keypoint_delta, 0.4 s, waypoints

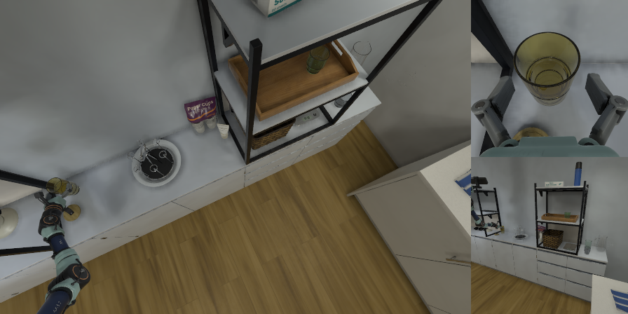R -941 1103 200, -41 50 76, 88 0 47, 96. Base. Camera 1224, -3 95 32, 100 3 0

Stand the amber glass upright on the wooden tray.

R487513523500501499500501499 B500500500
